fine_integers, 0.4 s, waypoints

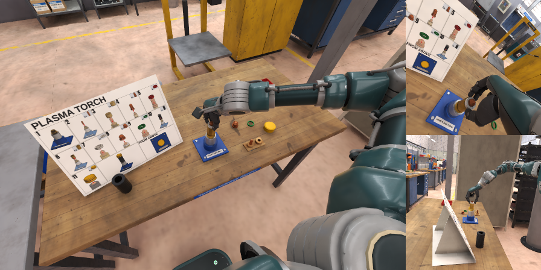R 504 -237 158, 0 0 -100, 100 0 0, 25, tips 15 25 124, 24 65 126, 6 66 125, -10 40 66, -21 39 60. Base. Head -24 53. Camera 121 -35 655, 55 -24 -80, -40 -92 0
50417,-23653,15824,22203,22218,-95,2550,1485,2496,12429,2412,6525,12557,591,6565,12537,-987,4027,6608,-2094,3932,5959,0,0,0,-4132,9184

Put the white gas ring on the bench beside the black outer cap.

50382,-23593,15761,22206,22221,-101,1025,1489,2893,12340,2312,6225,12457,591,6466,12437,-986,4027,6308,-2094,3932,5759,7,4,0,-4126,9175
